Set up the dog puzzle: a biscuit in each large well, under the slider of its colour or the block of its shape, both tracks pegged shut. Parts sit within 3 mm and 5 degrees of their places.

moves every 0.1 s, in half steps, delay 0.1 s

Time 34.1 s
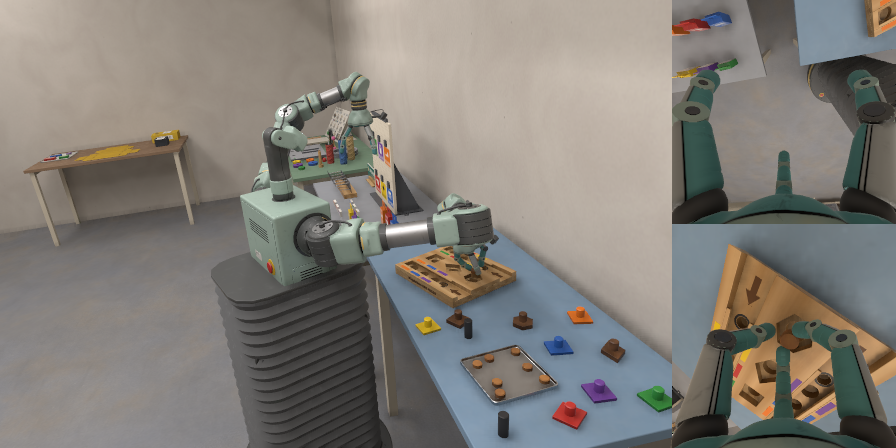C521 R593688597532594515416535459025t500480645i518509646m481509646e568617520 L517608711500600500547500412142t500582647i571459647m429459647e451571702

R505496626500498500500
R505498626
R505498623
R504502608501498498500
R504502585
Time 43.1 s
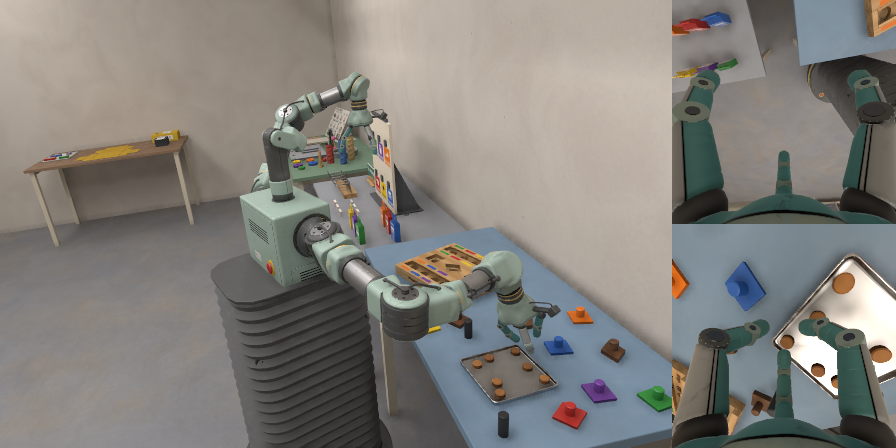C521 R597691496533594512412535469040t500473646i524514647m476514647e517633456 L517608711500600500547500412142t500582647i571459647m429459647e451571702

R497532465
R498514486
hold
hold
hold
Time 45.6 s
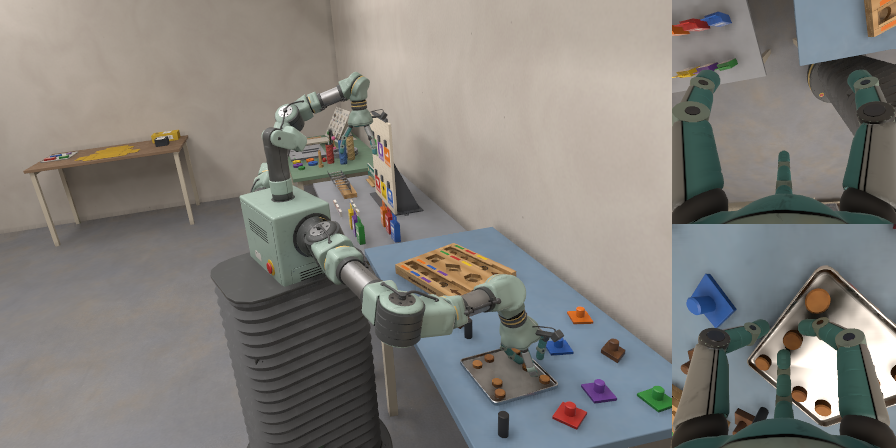C521 R596701491533594511411535470039t500473646i524513646m476513646e514635454 L518608711500600500547500412142t500582647i571459647m429459647e451571702

Rt500503499i496498499m504498499
Rt500503499i495498499m505498499
Rt500503499i495498498m505498498
hold
hold
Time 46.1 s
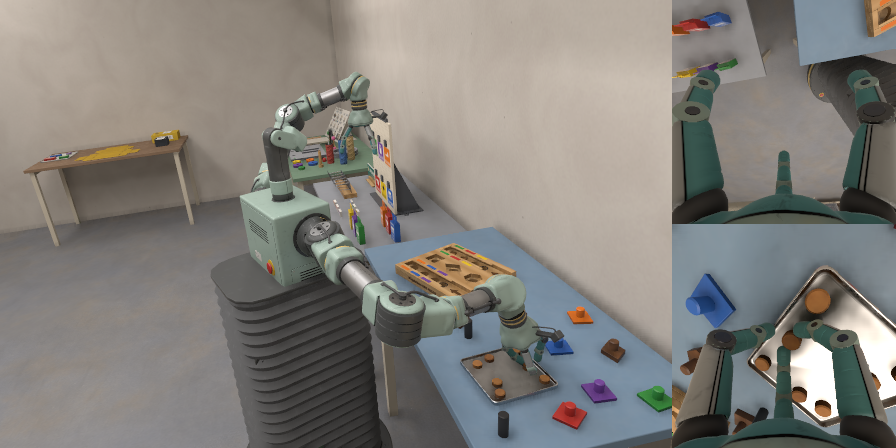C521 R596701491533594511411535470025t500481645i518510646m482510646e514635454 L518608711500600500547500412142t500582647i571459647m429459647e451571702

R497494500500498500500
Rm504499499
hold
hold
hold
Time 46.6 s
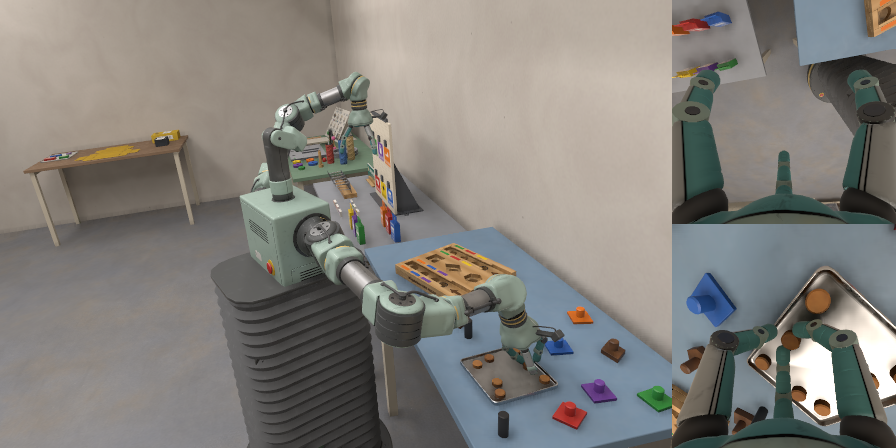C521 R596701491533594512412535469023t500483645i518509646m482509646e514635454 L518608711500600500547500412142t500582647i571459647m429459647e451571702

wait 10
R497476500
R498454506
R500436528
R501432557498498499500
R502446591498496499500
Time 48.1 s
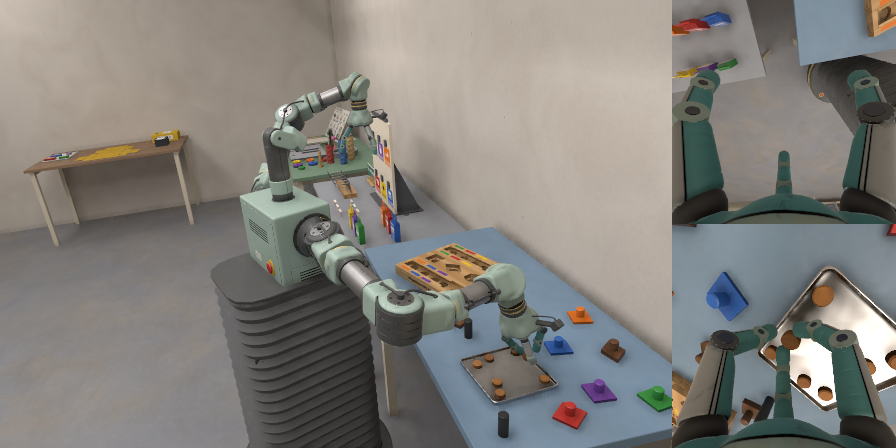C521 R597692496533594512412535469023t500483645i518509646m482509646e515634455 L517608711500600500547500412142t500582647i571459647m429459647e451571702

R502464616
R502482629500496500500
R503492632500496500500
R502496629503496500500
R501496631503496500500e586466565
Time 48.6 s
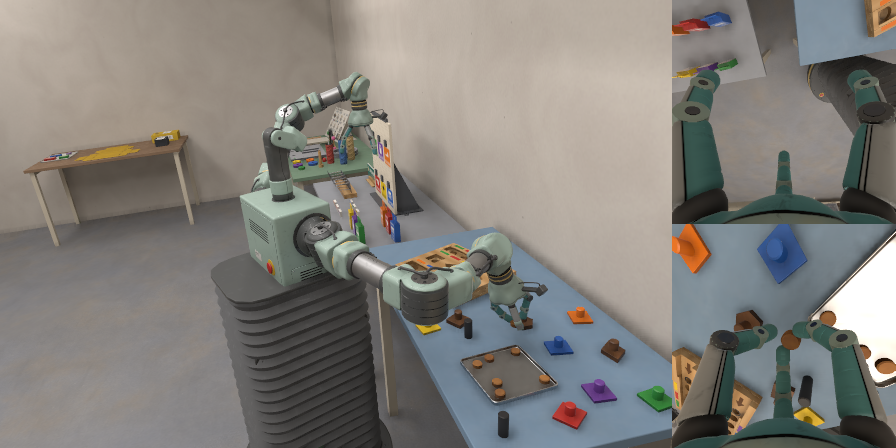C521 R598688524533594512413535466023t500483645i518509646m482509646e531628464 L518608711500600500547500412142t500582647i571459647m429459647e451571702

R503496632500496500500e588464572
R503496632500496500500e590464583
R504498631500496500500e586472591
R504496631500496500500e581476597
R504496631500496500500e576478604
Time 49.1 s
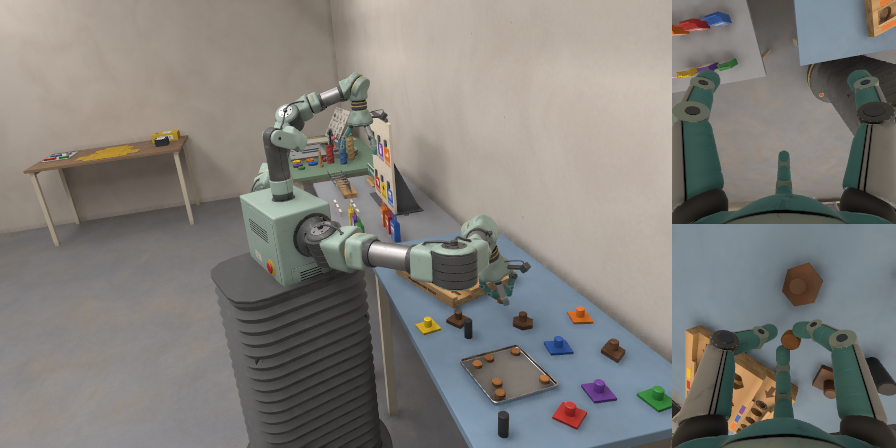C521 R599687554532594513414535463023t500483645i518509646m482509646e551621482 L518608711500600500547500412142t500582647i571459647m429459647e451571702

R501496631501496498500e570482611
R502496629501496498500
R501496631501496498500
R504498631500496500500
R504496631500496500500
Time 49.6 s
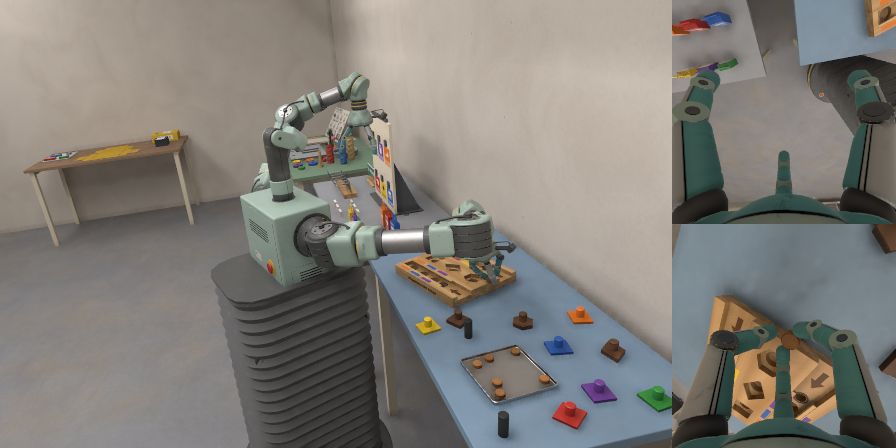C521 R600687584532594514415535461023t500483645i518509646m482509646e565618508 L517608711500600500547500412142t500582647i571459647m429459647e451571702

R504498631500496500500
R502496629501496498500
R502498629501496498500
R503498625501496498500
R503500612501496498500
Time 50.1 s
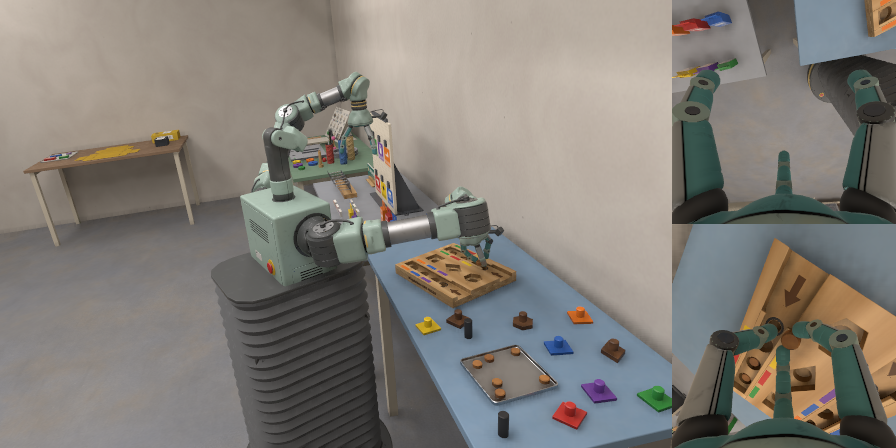C521 R602688614532594515416535458023t500483645i518509646m482509646e570618537 L517608711500600500547500412142t500582647i571459647m429459647e451571702

R502504588500496500500
R500502551
R500498520503498500500
hold
hold
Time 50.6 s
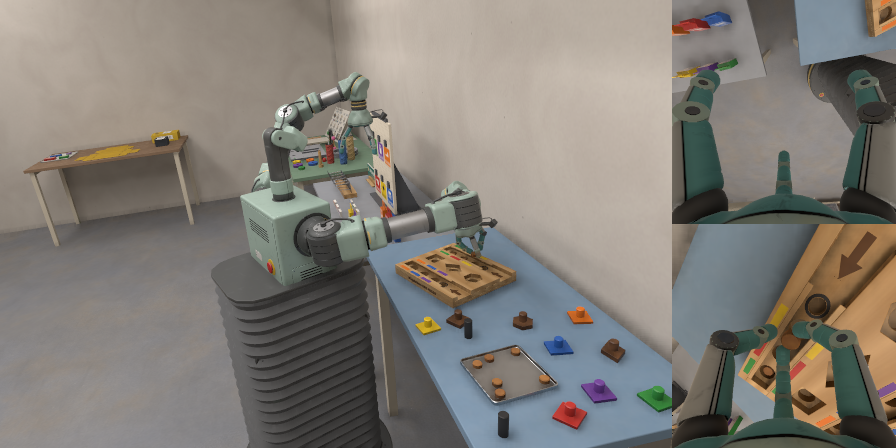C521 R602688626531594516417535457023t500483645i518509646m482509646e570619548 L517608711500600500547500412142t500582647i571459647m429459647e451571702

R498498496500500500500
hold
hold
hold
hold
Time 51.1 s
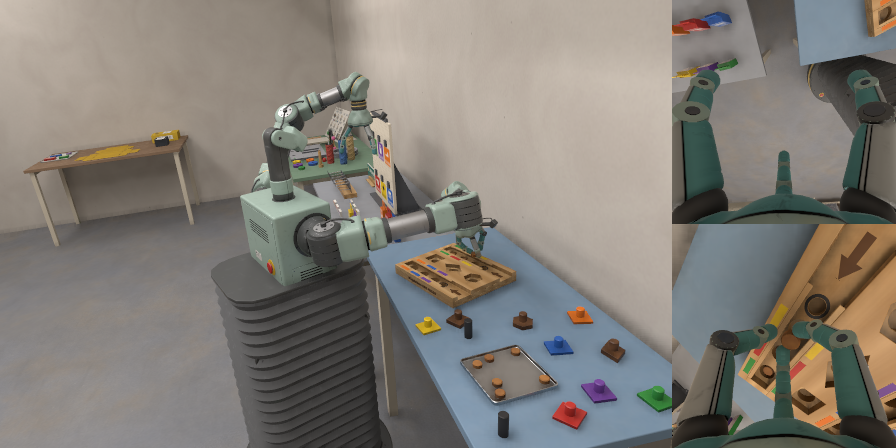C521 R602688626531594516417535457023t500483645i518509646m482509646e570620548 L517608711500600500547500412142t500582647i571459647m429459647e451571702

hold
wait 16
R500512497e499502507
R500524497e501514508
R500528497e501518508
R500522497
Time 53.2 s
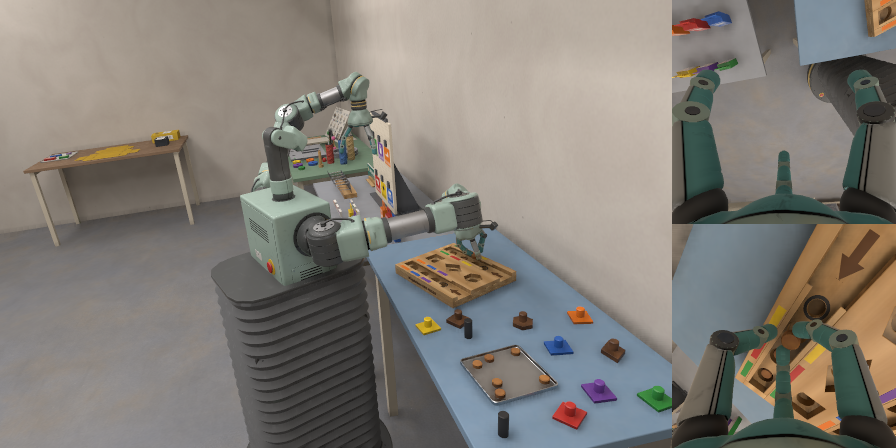C521 R602691626531594516417535457023t500483645i518509646m482509646e570620548 L517608711500600500547500412142t500582647i571459647m429459647e451571702

R500516497
R498510499
R497506498
hold
hold
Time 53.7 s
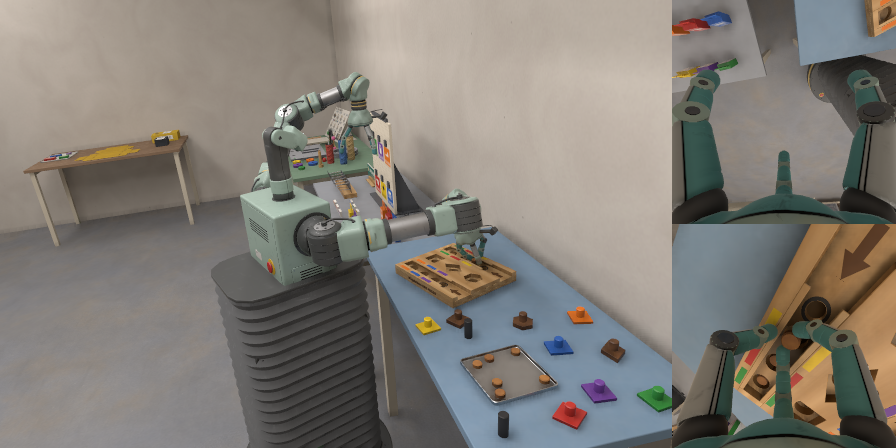C521 R602695625531594516417535457023t500483645i518509646m482509646e570623548 L517608711500600500547500412142t500582647i571459647m429459647e450571702

hold
hold
hold
R500498497
R499498494
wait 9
Rt500499500i497499499m503500499
Rt500496501i500501500m500501500
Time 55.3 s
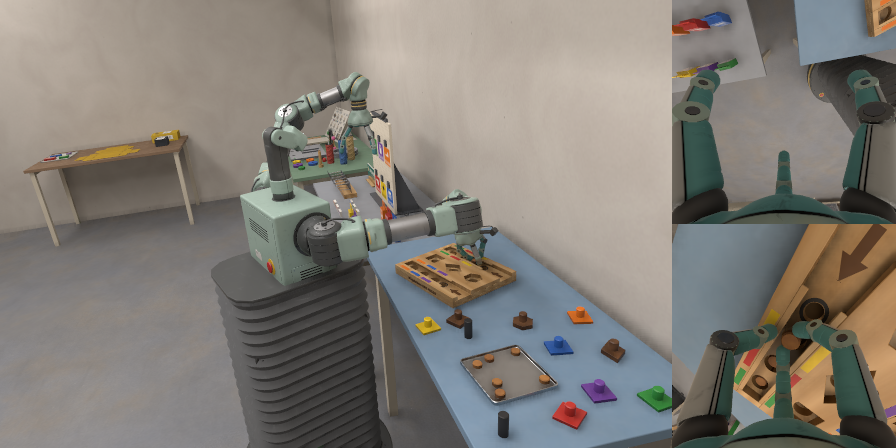C521 R602695625531594516417535457023t500483645i518509646m482509646e570623548 L517608711500600500547500412142t500582647i571459647m429459647e450571702

Rt500492501i503503500m497503500
Rt500492501i504504501m496504500
Ri504504501m496504501
Ri503502500m497502500
Rm499501500
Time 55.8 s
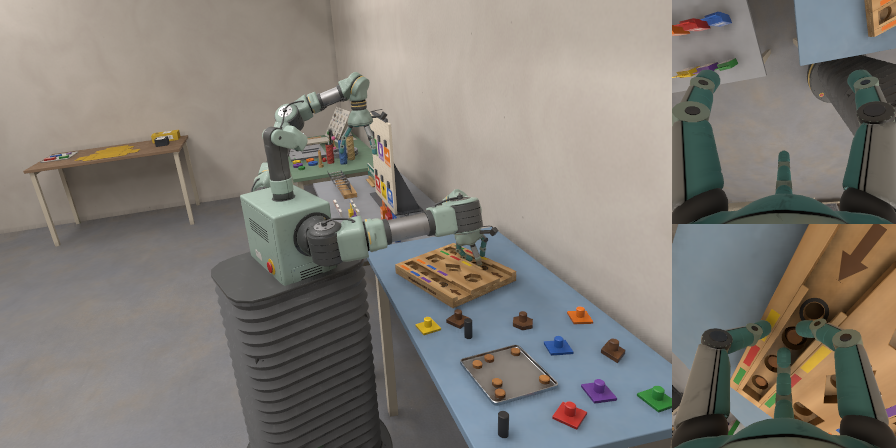C521 R602695625531594516417535457036t500474647i522513647m478513647e570623548 L517608711500600500547500412142t500582647i571459647m429459647e450571702

hold
hold
R498478499t500499500m499500500
R498460493
R491450463500496500500
R483458425500492500500
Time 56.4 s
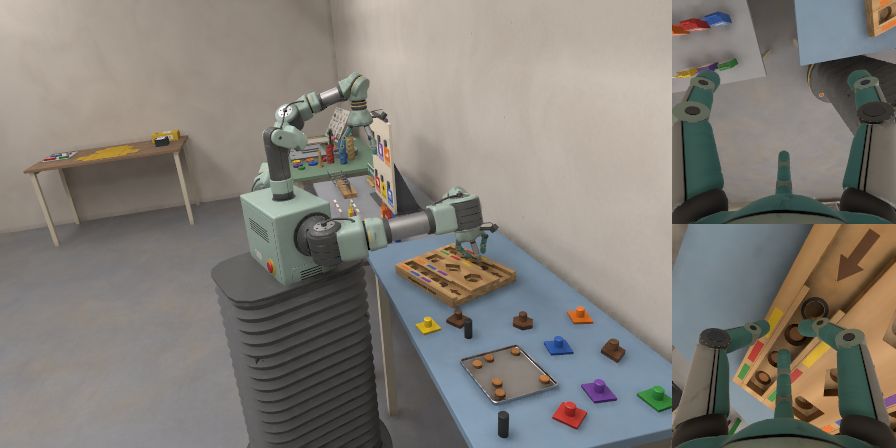C521 R602690624531594516417535456038t500473647i523514646m476513646e570619546 L517608711500600500547500412142t500582647i571459647m429459647e450571702

R477472390500488500500
R475484373500488500500
R474494368500488500500
R474496368500488500500
R472498368499488502500
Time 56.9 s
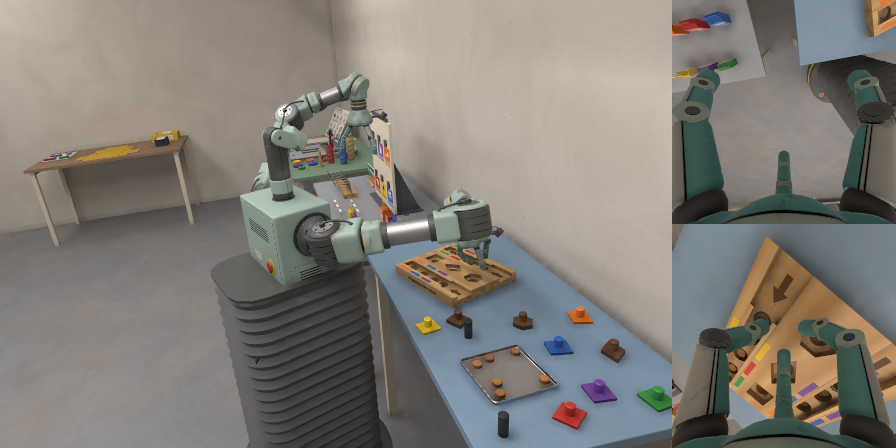C521 R597686596530593520422536449039t500473647i523514646m476513646e567617517 L517608711500600500547500412142t500582647i571459647m429459647e450571702

R472498368499490502500
R473498369500490500500
R473498369500488500500
R473498369500488500500
R472498368499488502500
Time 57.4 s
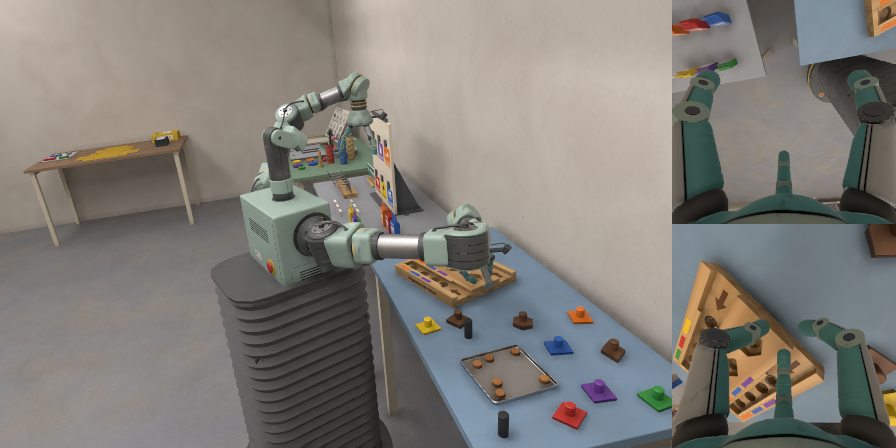C521 R591686566528593522427536442039t500473647i523514646m476513646e554620487 L517608711500600500547500412142t500582647i571459647m429459647e451571702

R472498368499490502500
R473498369499488502500
R473498369500488500500
R473498369500488500500
R473496369500488500500
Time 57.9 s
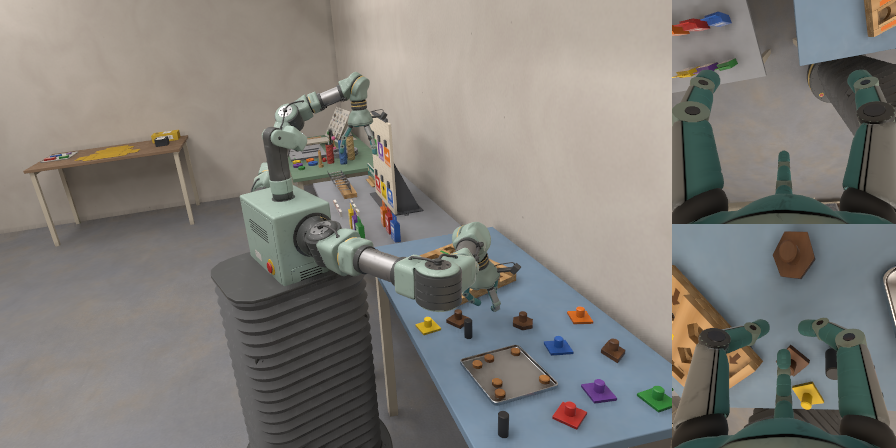C521 R585687536526593525432536436039t500473647i523514646m476513646e531628463 L517608711500600500547500412142t500582647i571459647m429459647e451571702

R473496369498488499500e395544443
R472496371498488499500e399544453
R472498371497488500500e404546463
R472498371499488502500e411532471
R473502369499488502500e421522478
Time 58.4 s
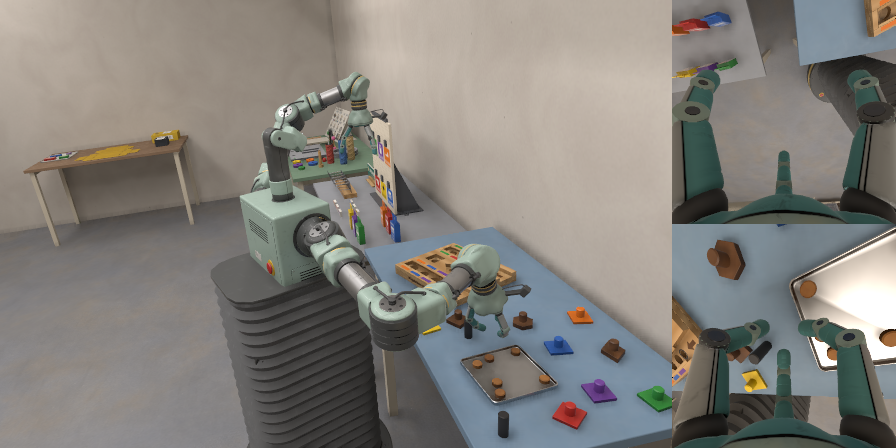C521 R580686509524593526438536430039t500473647i523514646m476513646e511636453 L517608711500600500547500412142t500582647i571459647m429459647e451571702

R472512371500488500500e425512482
R474524378498488499500e439508487
R480540405498488499500e458506492
R487548439498490499500e481508498
R492538471e494508501
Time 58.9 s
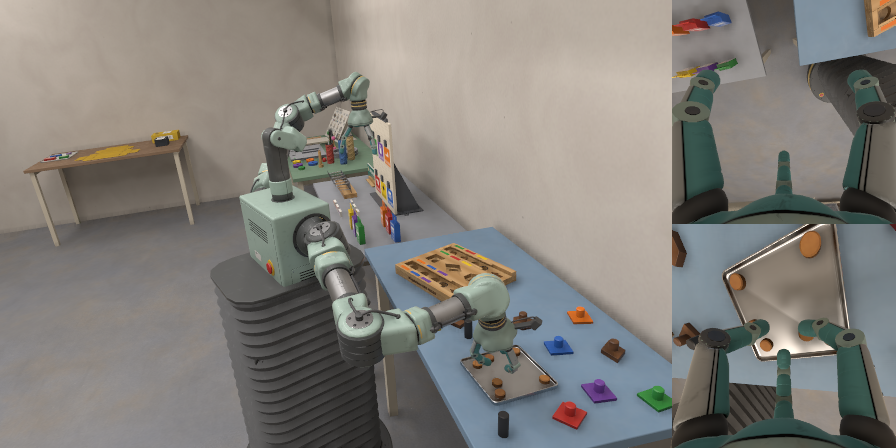C521 R575693482521593529445536424039t500473647i523514646m476513646e494640449 L517608711500600500547500412142t500582647i571459647m429459647e451571702

hold
R497500498498498499500
R497496500
hold
hold
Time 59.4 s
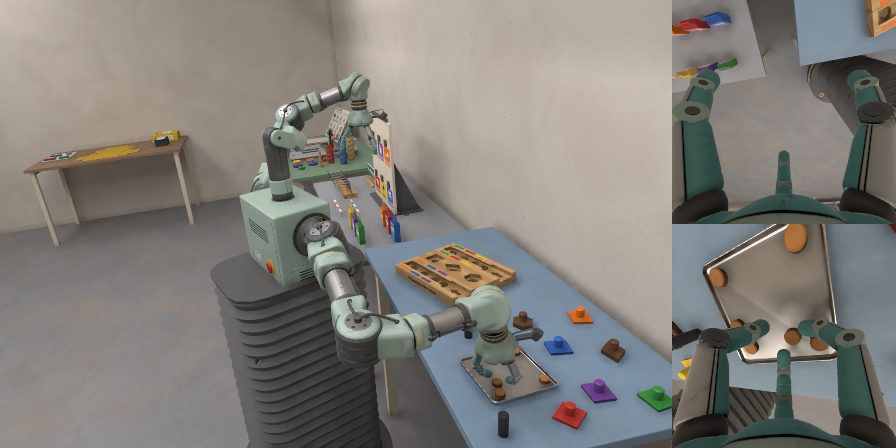C521 R574696480521594529447535423039t500473647i523514646m476513646e493641449 L517608711500600500547500412142t500582647i571459647m429459647e451571702

hold
hold
R499496504
hold
R498496503
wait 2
R493502502
R491508505
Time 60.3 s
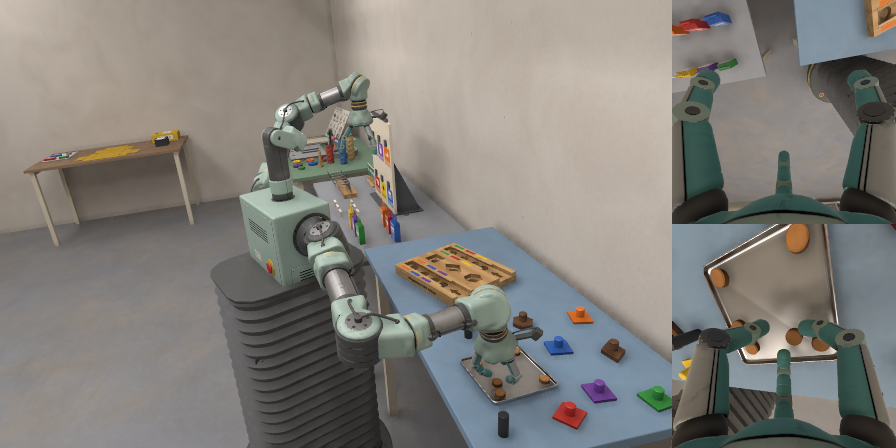C521 R574696481521594529447535423039t500473647i523514646m476513646e493641449 L518608711500600500547500412142t500582647i571459647m429459647e451571702

R491516505
R492520504
R496518502
R497514500
hold
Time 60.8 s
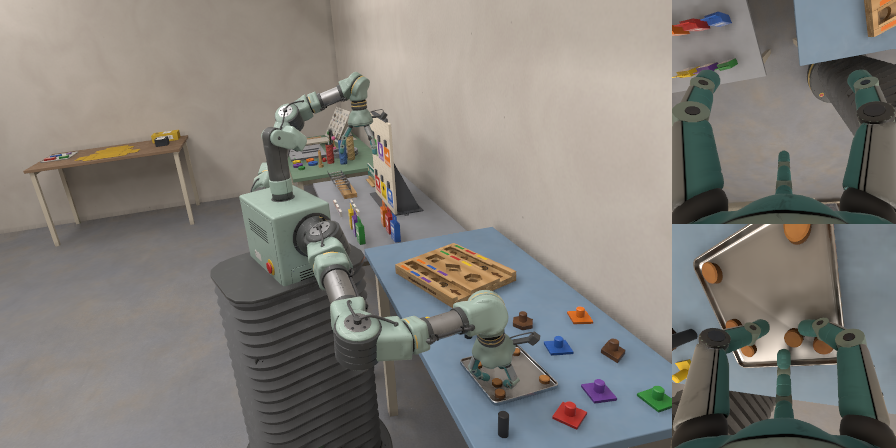C521 R573700482521594529447535423039t500473647i523514646m476513646e492642449 L518608711500600500547500412142t500582647i571459647m429459647e451571702

hold
hold
Rt500508500i494496500m507497500
R497498500500498500500t500502500i499499500m502500500
Rt500503499i496498499m504498499
Rt500503499i496498499m504498499
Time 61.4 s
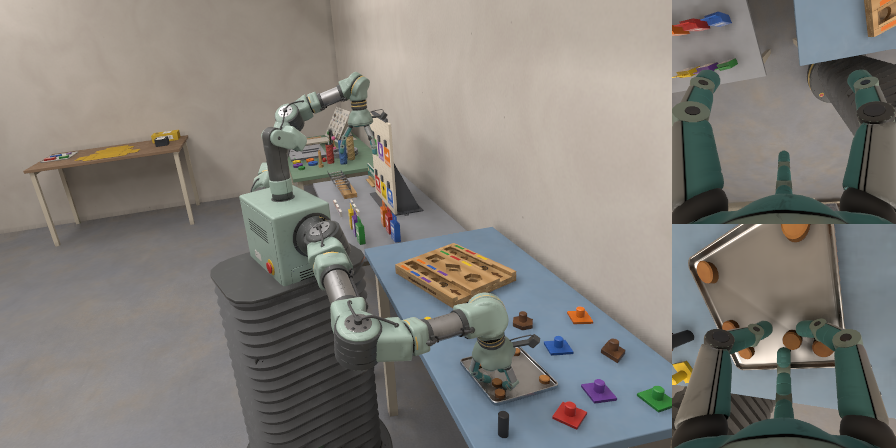C521 R573701481520594529447535423031t500477647i521512646m480512646e492642449 L518608711500600500547500412142t500582647i571459647m429459647e451571702

hold
Rm503498499
hold
hold
hold
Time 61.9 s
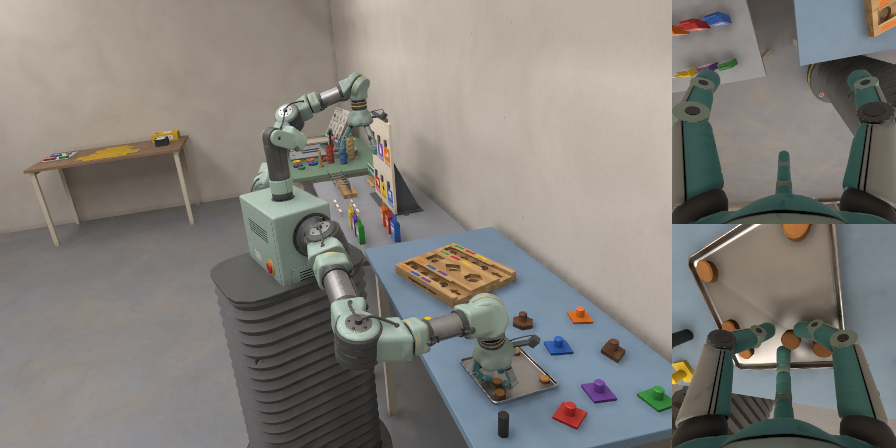C521 R573701481520594529447535423026t500480646i519510646m481510646e492642449 L518608711500600500547500412142t500582647i571459647m429459647e451571702

hold
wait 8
R499492502
R499474502
R498452503e506492499
R497428520500498500500e508486499
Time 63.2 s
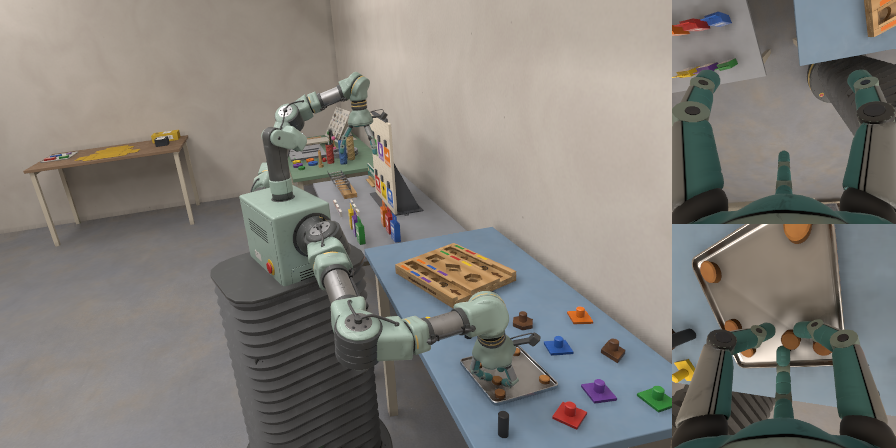C521 R573699481520594529447535423026t500480646i519510646m482510646e492642449 L518608711500600500547500412142t500582647i571459647m429459647e451571702

R495416542500494500500e522486502
R496424576500492500500
R495444606500492500500
R495468626500494500500
R494484633500494500500
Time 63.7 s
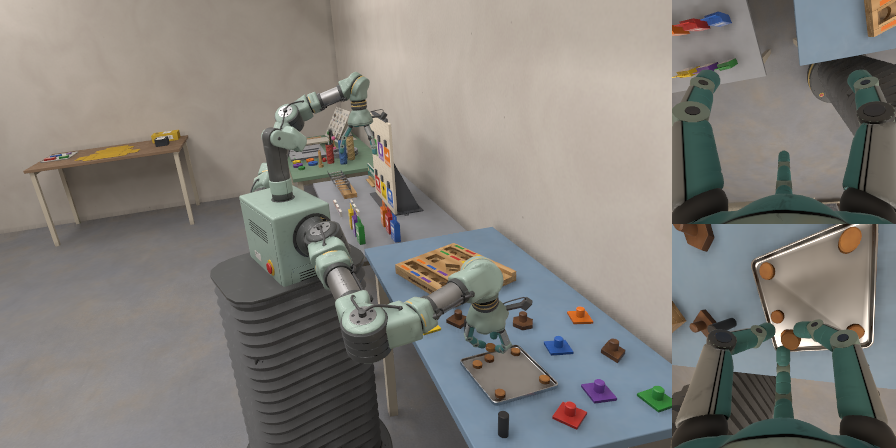C521 R573684496519594530451535421026t500480646i519510646m482510646e497638450 L517608711500600500547500412142t500582647i571459647m429459647e451571702

R495492636502494501500e579486522
R495496636502494501500e589480527
R494496633500492500500e594472533
R493498635500492500500
R493496635
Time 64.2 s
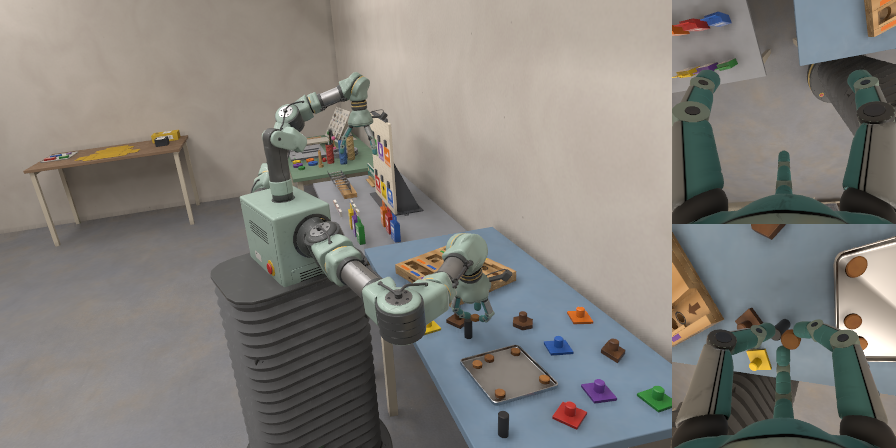C521 R572683530517594530455535418026t500480646i519510646m482510646e519632457 L518608711500600500547500412142t500582647i571459647m429459647e451571701

R495496636503494500500
R493498635502494501500e610454577
R494498633500492500500e612452591
R494496633500494500500
R494496633501494498500
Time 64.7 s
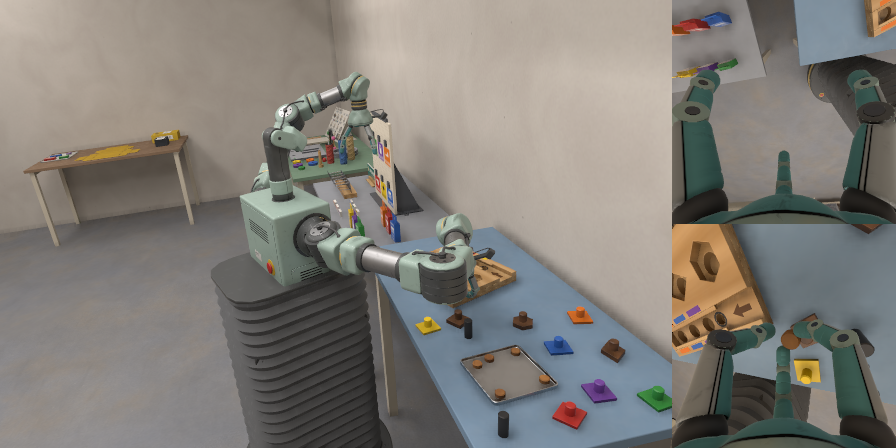C521 R572683558515594531459534416025t500480646i519510646m482510646e540624470 L518608711500600500547500412142t500582647i571459647m429459647e451571702

R493496635503494500500
R494498633501492498500
R496498634e574476632
R496498634500494500500
R494496633502494501500
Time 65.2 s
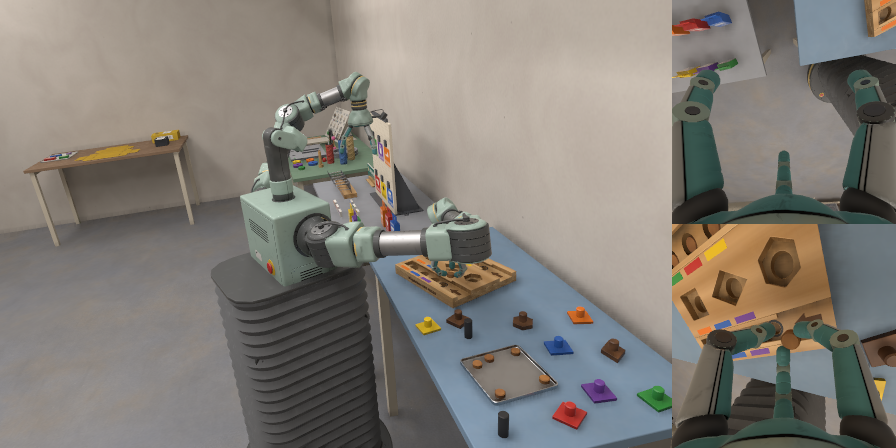C521 R571683592514594532463535414025t500480646i519510646m482510646e563616504 L518608711500600500547500412142t500582647i571459647m429459647e451571702

R493496635502492501500
R494496633501492498500
R494498633501494498500
R496502632501494498500
R494510627501494498500
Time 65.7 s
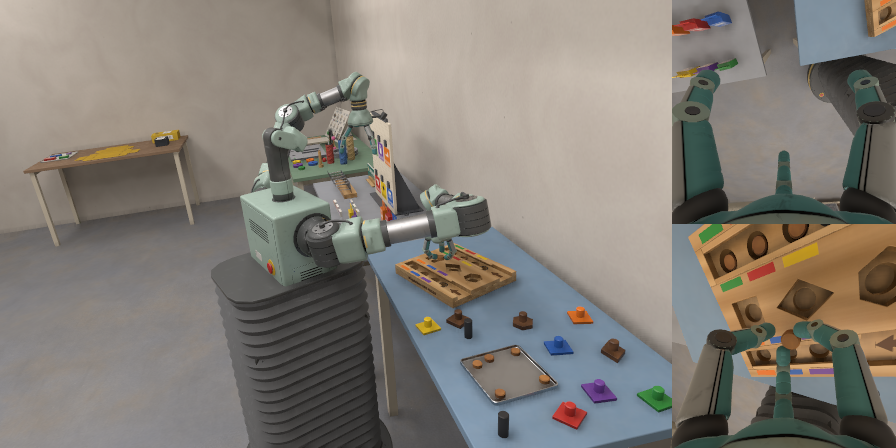C521 R570683620512594532468534412025t500480646i519510646m482510646e569615528 L517608711500600500547500412142t500582647i571459647m429459647e451571702

R495522606501492498500
R495530577503494500500
R499524540
R499510514
hold
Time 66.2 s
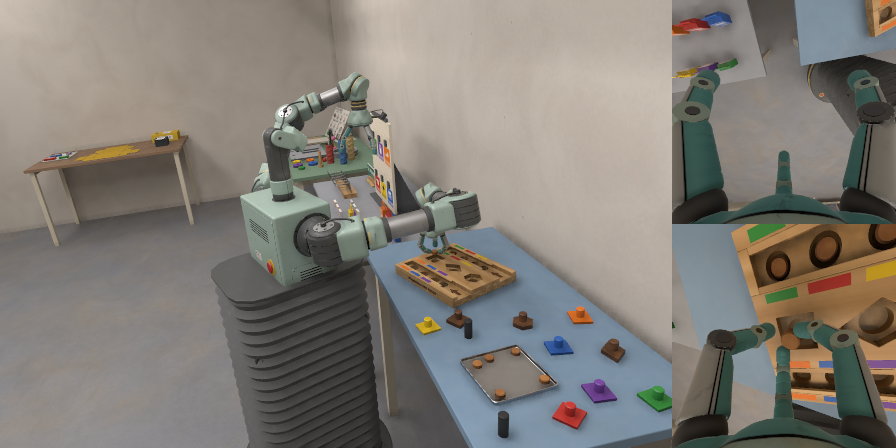C521 R569689640511594533471535411025t500480646i519510646m482510646e570620551 L517608711500600500547500412142t500582647i571459647m429459647e451571702

hold
hold
hold
hold
R499498494
hold
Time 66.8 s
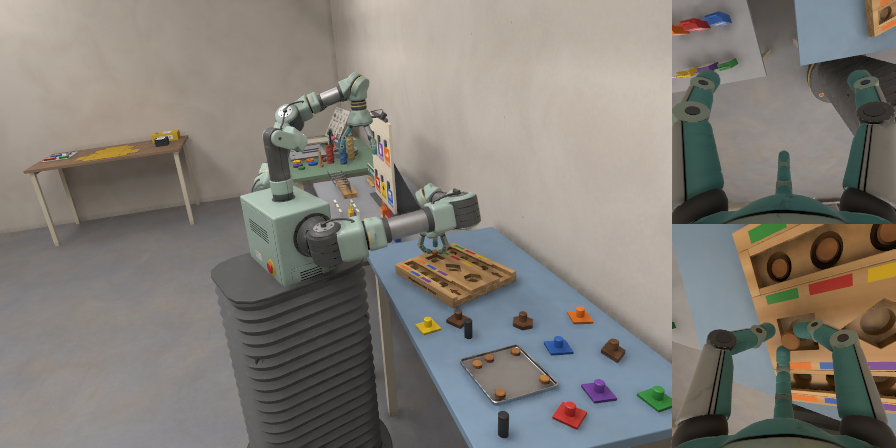C521 R569689639511594534472535411025t500480646i519510646m482510646e570620550 L517608711500600500547500412142t500582647i571459647m429459647e451571702

R499498494
hold
hold
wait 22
R498510499
R498522499
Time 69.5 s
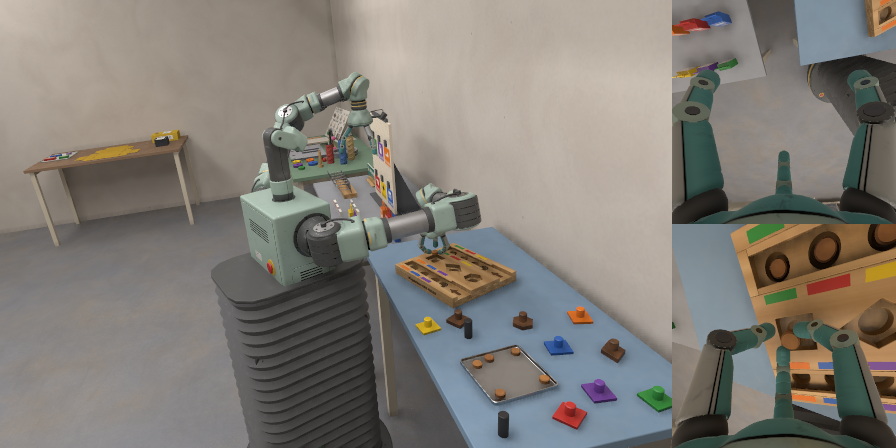C521 R569689639511593534472535411025t500480646i519510646m482510646e570620550 L517608711500600500547500412142t500582647i571459647m429459647e451571702

R498524499
R498516499
R498508499
hold
hold
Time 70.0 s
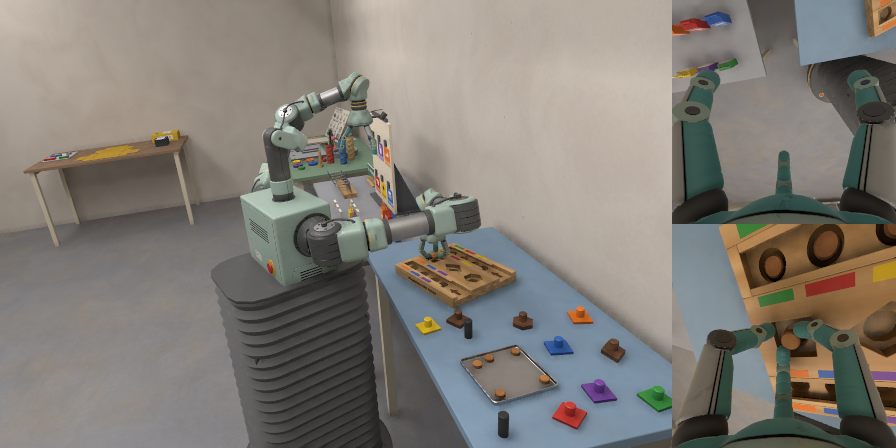C521 R569693639511594534472535411025t500480646i519510646m482510646e570623551 L517608711500600500547500412142t500582647i571459647m429459647e451571702

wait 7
Rt500499500i499500500m501501500
Rt500496500i502502500m498502500
Rt500494501i504503501m496503501
Rt500495501m496503501
hold
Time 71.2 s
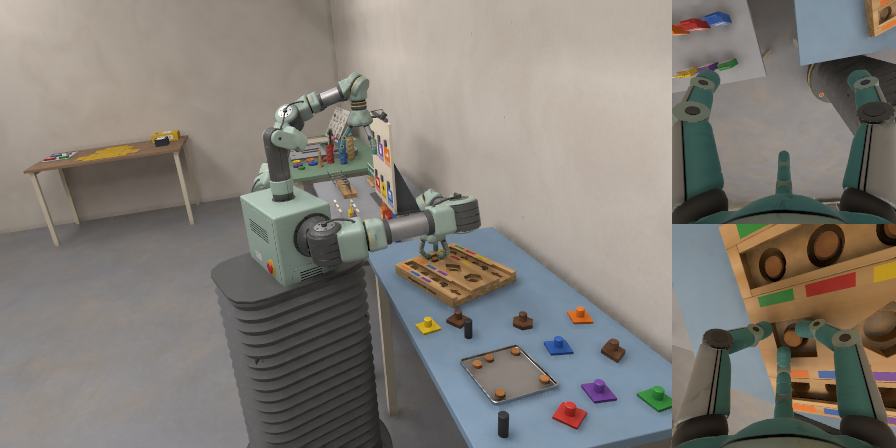C521 R569693639511594534472535411034t500475646i522513647m479512646e570623551 L517608711500600500547500412142t500582647i571459647m429459647e451571702

hold
hold
R500478497t500498500i501501500m499501500
R499458492
R497446465500502500500t500499500e500460472
R496452431500506500500
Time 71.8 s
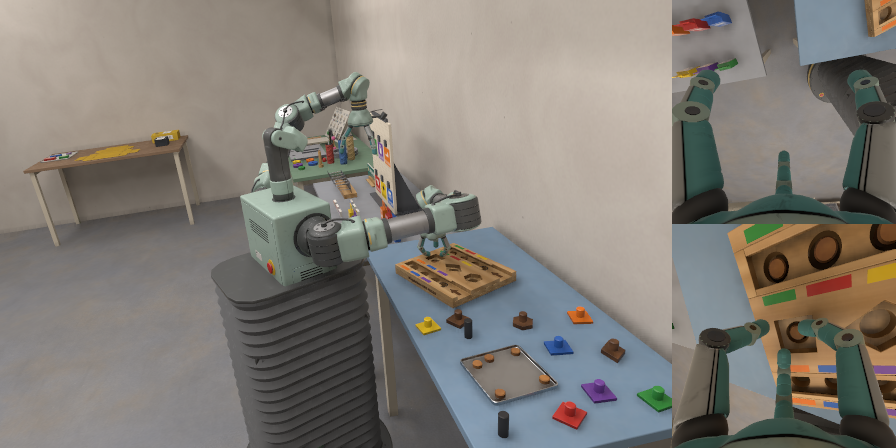C521 R569688638511594534471535411039t500472647i523514647m477514647e570619549 L517608711500600500547500412142t500582647i571459647m429459647e451571702

R498464396500508500500
R497478378500510500500
R499490369499510502500
R497496368499510502500
R497498368499508502500
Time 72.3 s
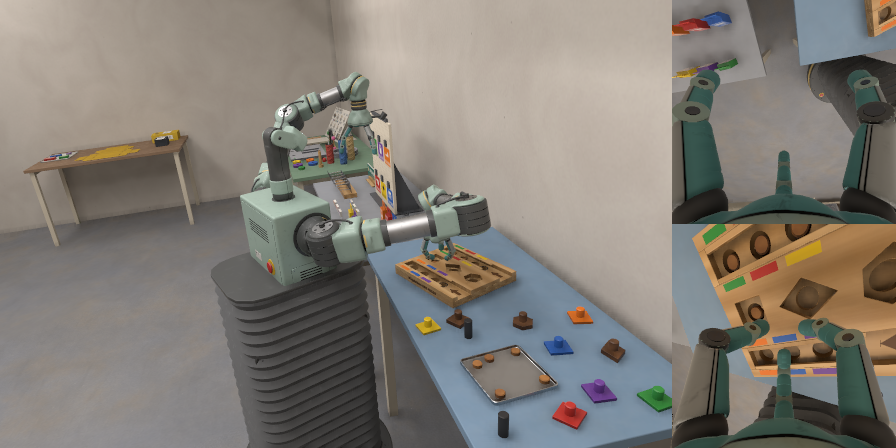C521 R569683611513594533465535413039t500472647i523514647m476514647e568615523 L517608711500600500547500412142t500582647i571459647m429459647e451571702

R496498369500508500500
R496498369500508500500
R496498369498510499500
R496498369497510500500
R495498371499510502500e429516383
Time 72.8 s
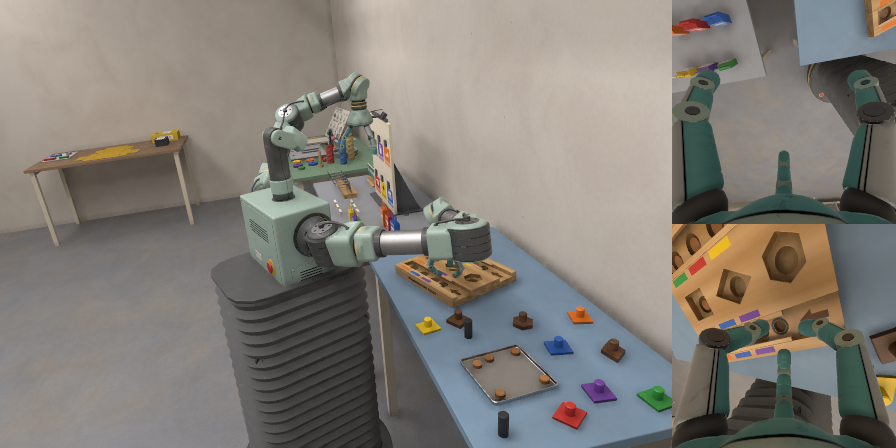C521 R569683581516593532459535416039t500472647i523514647m476514647e558618493 L517608711500600500547500412142t500582647i571459647m429459647e451571702

R496498372500510500500e418518384
R496498369500508500500
R496498369498508499500
R496498369499510502500
R496496372500510500500
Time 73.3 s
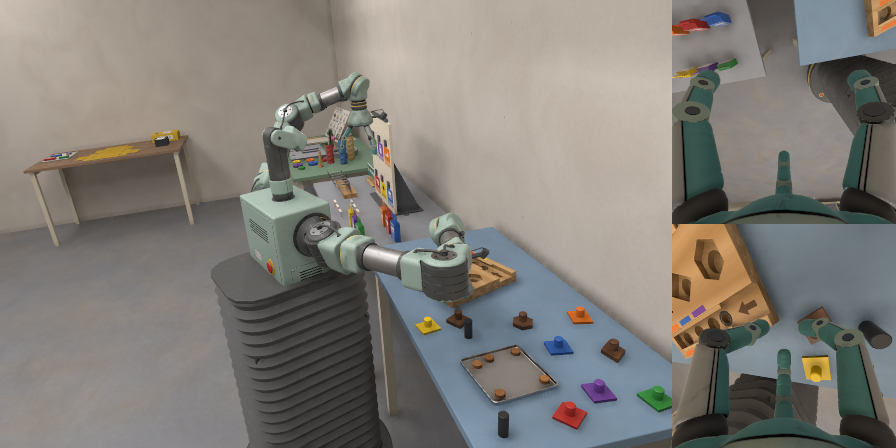C521 R569683555518593531454536419039t500472647i523514647m476514647e541623471 L517608711500600500547500412142t500582647i571459647m429459647e451571702

R496498372500510500500
R496498372498510499500
R498498371497510500500e398548455
R495500371497508500500
R496506372499508502500
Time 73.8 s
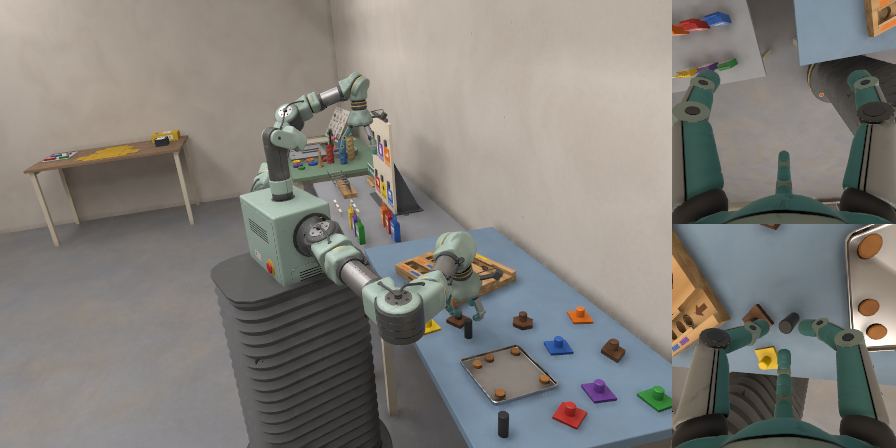C521 R568683522520594529447535423039t500472647i523514647m476514647e510637453 L517608711500600500547500412142t500582647i571459647m429459647e451571702

R497522378500508500500
R497540388498510499500e427520486
R496556418498510499500e449520493
R496560451498510499500e468522498
R498542480e487514500
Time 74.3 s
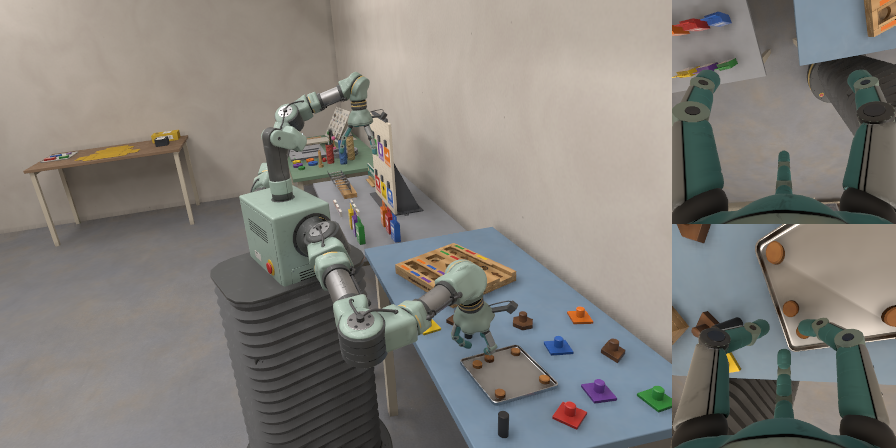C521 R568693499522594528441535427039t500472647i523514647m476514647e493642449 L517608711500600500547500412142t500582647i571459647m429459647e451571702

R499520494e497506500
hold
hold
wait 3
R496494502
R496494505
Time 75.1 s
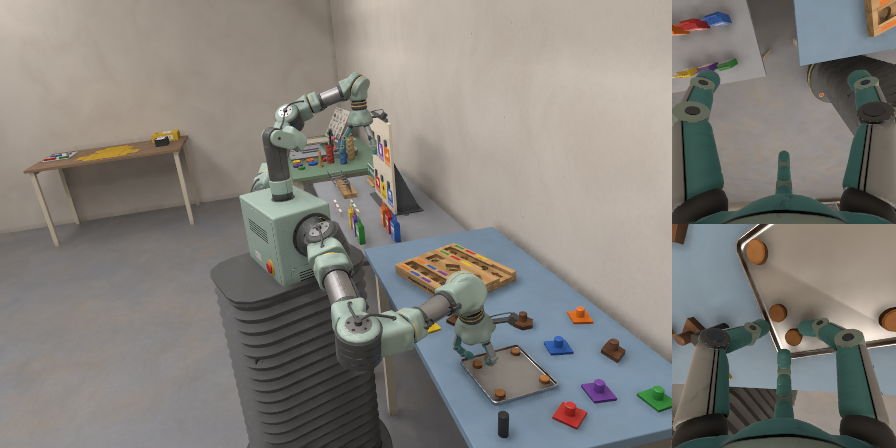C521 R568696499523594527441535428039t500472647i523514647m476514647e493643449 L518608711500600500547500412142t500582647i571459647m429459647e451571702

hold
hold
hold
R493502502
R491510505
R489518504
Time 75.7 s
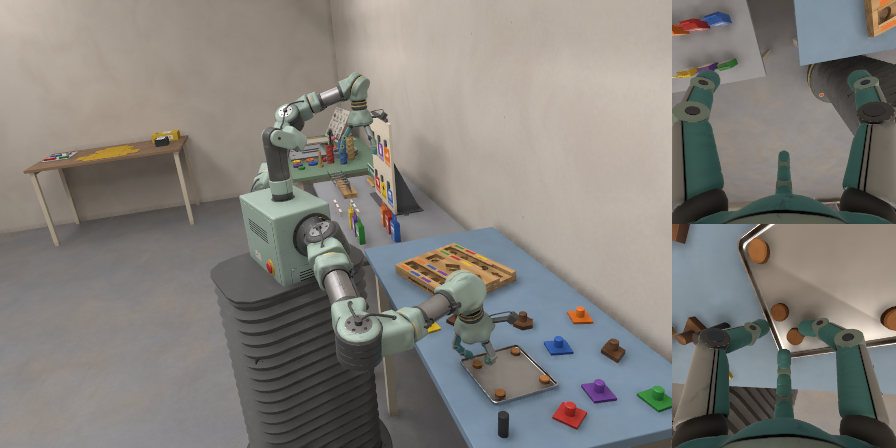C521 R568696499523594527441535428039t500472647i523514647m476514647e492643449 L518608711500600500547500412142t500582647i571459647m429459647e451571702

R493520502
R496520502
R497514500
hold
hold
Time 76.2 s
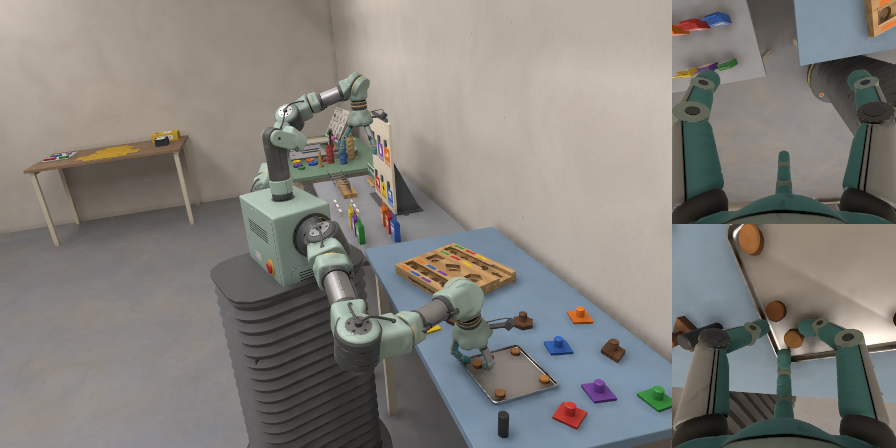C521 R567701500523594527441535428039t500472647i523514647m476514647e492643449 L518608711500600500547500412142t500582647i571459647m429459647e451571702

R497498500i501500500
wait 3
Rt500504500i497498500m503498500
R499498502500502500500t500509500i493496500m507496500
Rt500503499i495498499m504498499
R499496502t500503498i495497498m505497498
Rt500503499i495498498m505497498
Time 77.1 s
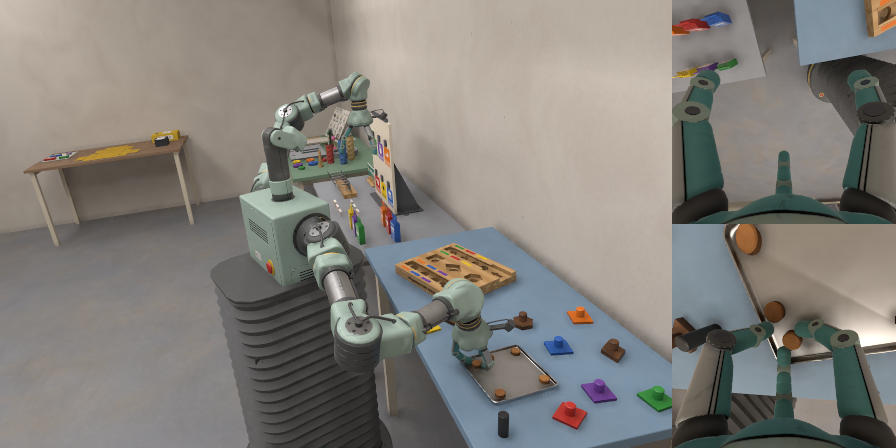C521 R567701500523594527440535428028t500478646i519511646m481511646e492643449 L518608711500600500547500412142t500582647i571459647m429459647e451571702

hold
hold
hold
hold
hold
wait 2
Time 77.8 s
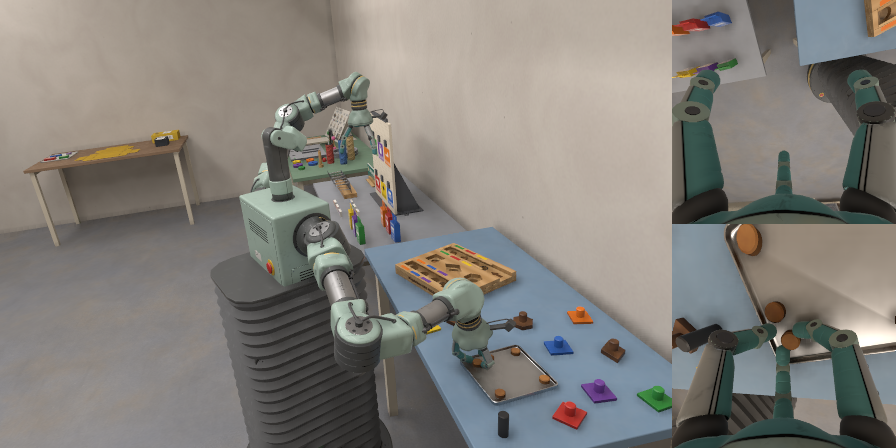C521 R567701500523594527440535428023t500482645i518509646m482509646e492643449 L518608711500600500547500412142t500582647i571459647m429459647e451571702

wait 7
R497494500
R497476500
R498452503500502500500
R501428518500504500500e516490500
R502416540500508500500
R507426575500510500500
